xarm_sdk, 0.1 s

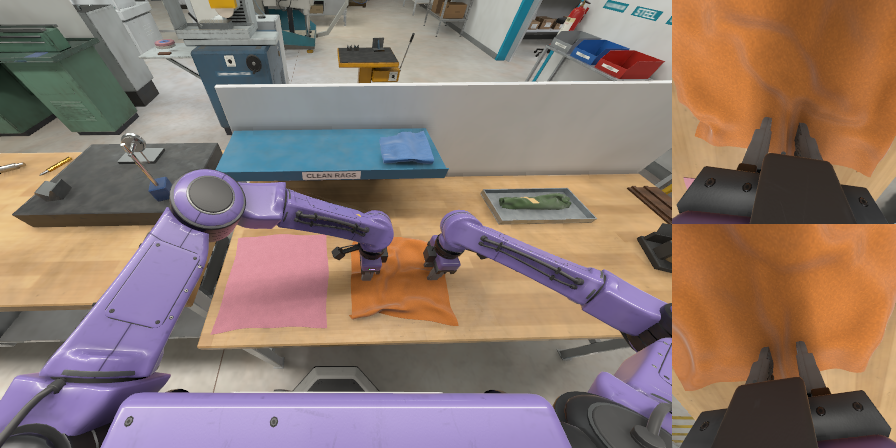R 433 -288 13, 0 -1 -100, 100 0 0, 33. L 432 -90 13, 0 0 -100, -100 -1 0, 33. Base. Head 0 52. Camera 124 0 636, 62 0 -79, 0 -100 0
right.set_servo_cartesian([432.9, -288.0, 13.4, -179.9, 0.3, 90.1])
right.set_gripper_position(296)
left.set_servo_cartesian([431.7, -89.9, 13.4, -179.8, -0.2, -89.6])
left.set_gripper_position(299)
base.move(0.0, 0.0, 0.0)
head.move(0.1, 52.0)

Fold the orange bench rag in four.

right.set_servo_cartesian([433.0, -288.1, 10.2, -179.9, 0.3, 90.1])
right.set_gripper_position(269)
left.set_servo_cartesian([432.8, -90.0, 10.2, -179.8, -0.2, -89.6])
left.set_gripper_position(272)
